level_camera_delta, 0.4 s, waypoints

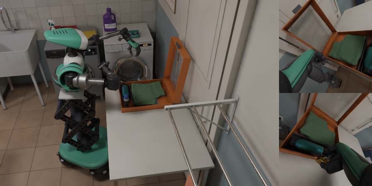R -219 1279 1742, -5 100 0, 99 5 -16, 14, tips 17 31 124, 21 61 126, 4 59 126, -12 57 122, -27 57 109. L -63 1115 1991, 0 100 -1, -89 1 45, 31, tips 15 -24 124, 21 -70 125, 4 -70 125, -12 -70 121, -28 -72 109. Base. Camera 1418, -1 62 79, 100 1 0

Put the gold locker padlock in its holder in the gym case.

R522493460500486500486t498529488i499482493m500490495r500497499l500500500 L500500500500500500499t500500500i500500500m500500500r500500500l500500500 B500500500
